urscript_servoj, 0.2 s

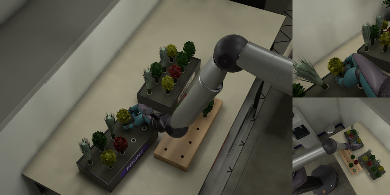R joints 10 89 15 72 18 -46 42, 745 -17 84, 72 36 -60, 45 -89 0, 18, tips 15 24 125, 15 70 126, 6 45 72, -9 39 65, -21 38 59. Torso joints 891. Base. Camera 282 682 1257, 29 -55 -78, -91 -40 -6
servoj([0.1776, 1.5499, 0.2684, 1.2485, 0.3118, -0.7944, 0.7382])
rq_move(207)
set_thumb([0.015, 0.024, 0.125])
set_index([0.015, 0.070, 0.126])
set_middle([0.006, 0.045, 0.072])
set_ring([-0.009, 0.039, 0.065])
set_little([-0.021, 0.038, 0.059])
set_torso([0.891])
set_base([0.000, 0.000, 0.0000])

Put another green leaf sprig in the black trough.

servoj([0.2070, 1.4975, 0.2663, 1.3474, 0.2811, -0.8315, 0.7643])
set_index([0.015, 0.070, 0.125])
set_middle([0.006, 0.045, 0.073])
set_ring([-0.009, 0.039, 0.066])
set_little([-0.021, 0.039, 0.059])
